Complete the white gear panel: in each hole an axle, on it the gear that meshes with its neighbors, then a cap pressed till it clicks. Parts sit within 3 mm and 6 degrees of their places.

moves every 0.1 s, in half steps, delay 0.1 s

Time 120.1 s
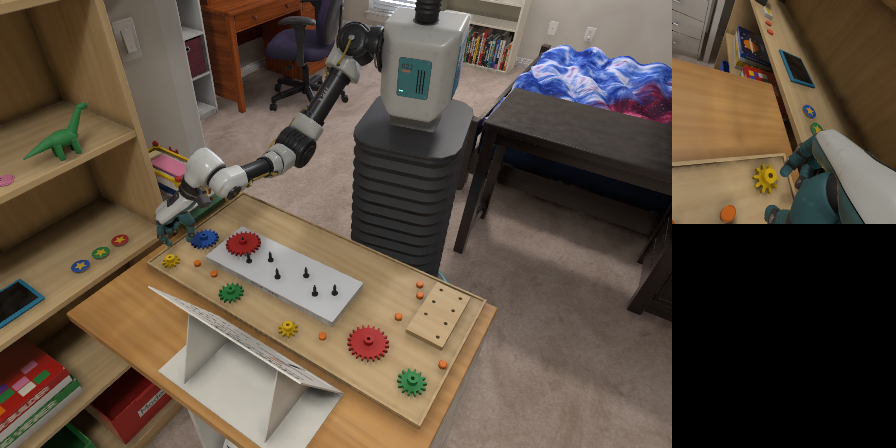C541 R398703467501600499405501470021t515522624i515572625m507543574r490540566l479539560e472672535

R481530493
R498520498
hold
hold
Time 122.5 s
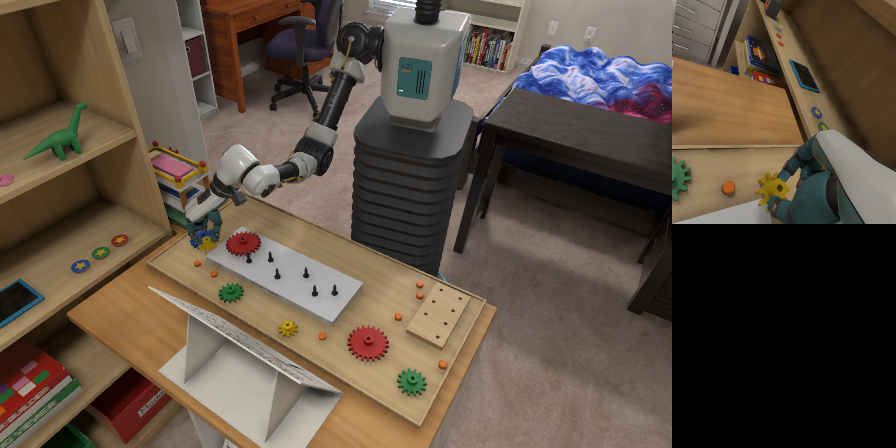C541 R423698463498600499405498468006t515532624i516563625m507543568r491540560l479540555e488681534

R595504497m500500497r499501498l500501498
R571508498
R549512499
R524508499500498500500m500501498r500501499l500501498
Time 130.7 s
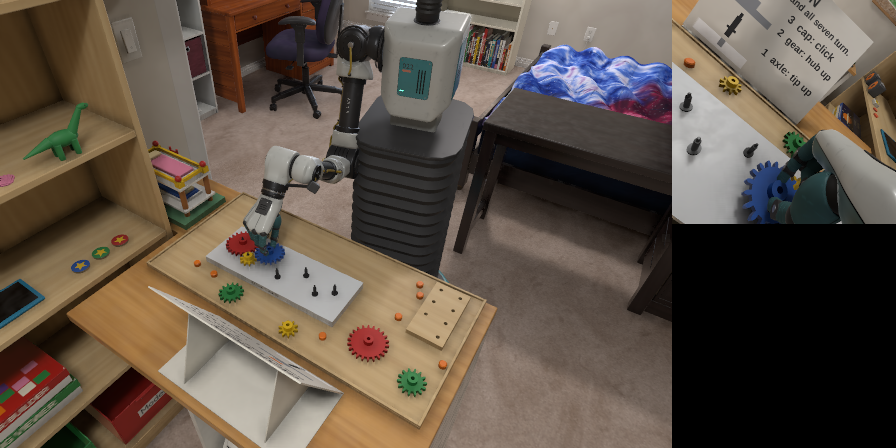C541 R459705463500600499453499412008t515530624i516562625m506545563r490543556l478542550e508691545

R504506503
R504518503
R504522501
R502516500
hold
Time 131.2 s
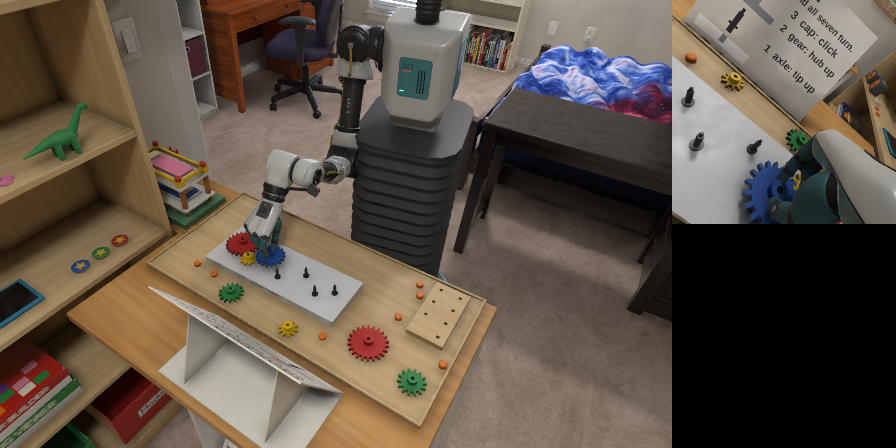C541 R459708463500600499453499412008t515530624i516562625m506545563r490543556l478542550e509692546

hold
R502496500
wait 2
Rt501506499i501495499
R502494500t500501500i500499500
Rt500498500i500502500
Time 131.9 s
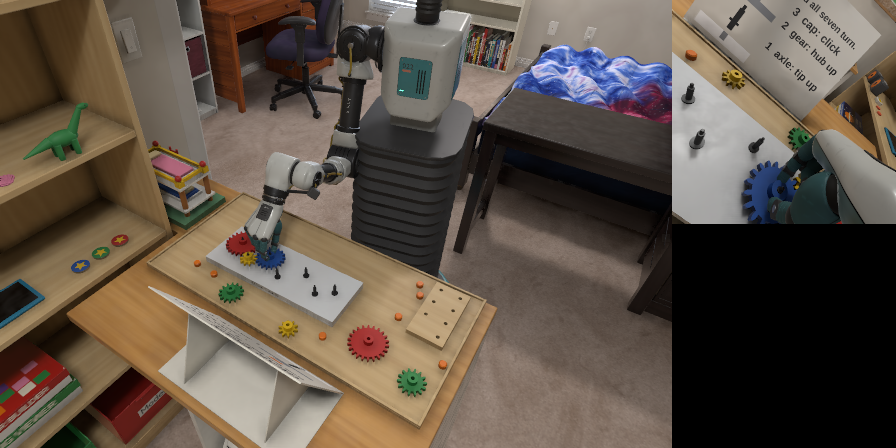C541 R459709463500600499453499412008t515530624i516562625m506545563r490543556l478542550e509692547

R504492503t500496500i500504500
R504480503t500492500i500509500m500500502r500499502l500499501
R500468498m500498506r500496504l501497503
R484462482m500500506r500499505l500498504
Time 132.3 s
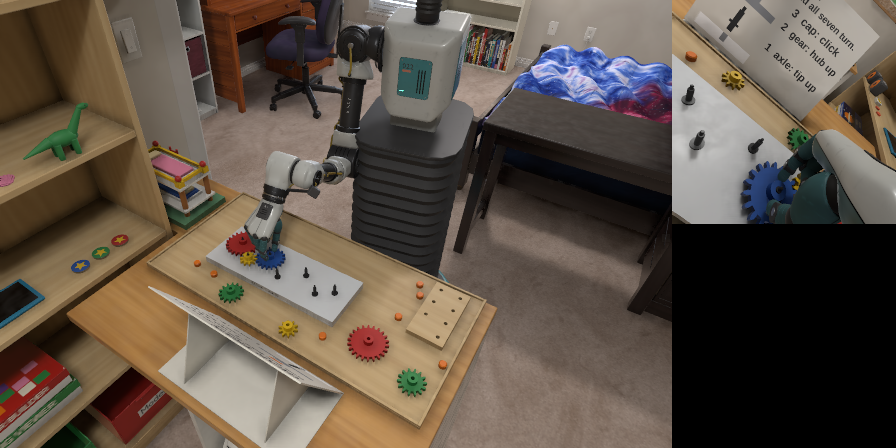C541 R459708463500600499453499412015t515526625i516566626m506545563r490543556l478542551e509692546

R469464461t500499500m500500506r500499503l501498506
R451474443502502500500m500500506r500501505
R441484431l501500504
R437496427m500500502l500500502
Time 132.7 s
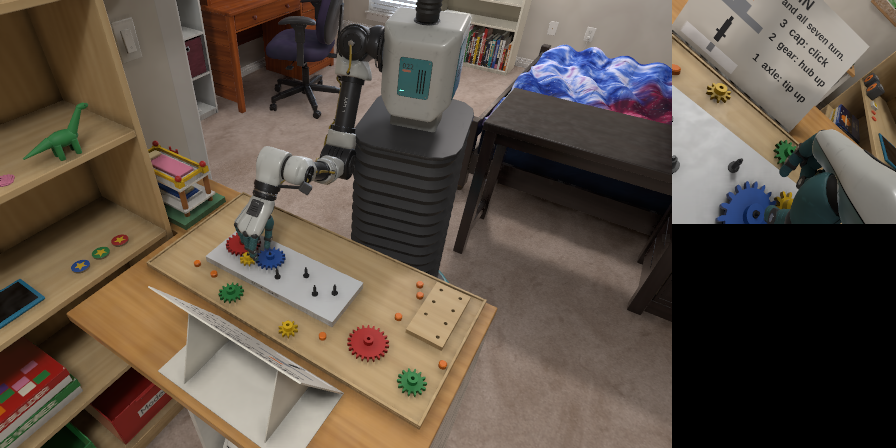C541 R453702456500600499452499412021t515522625i516572626m506544571r490541561l479539557e502688539

R439502427500502500500m500500501r500500502l500500502
R448514438
R460522452
R477530473r500499501
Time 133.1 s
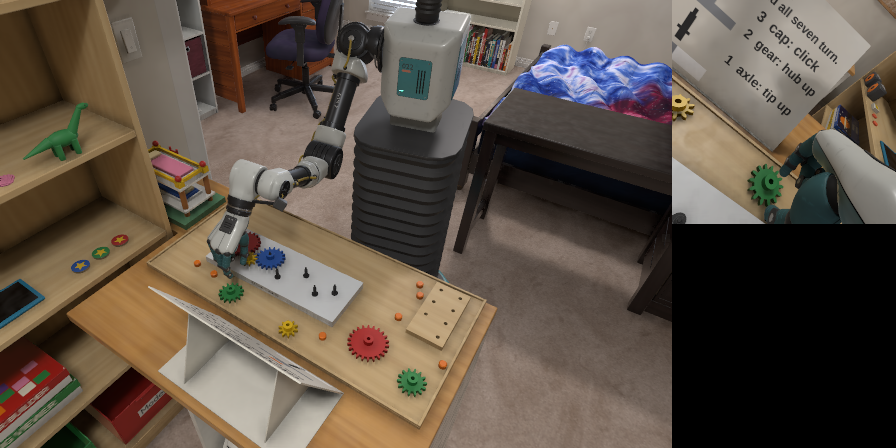C541 R439704441500600501451501413021t515522625i516572626m506544574r490541565l479539559e491677526

R491528489
R500518500
hold
hold
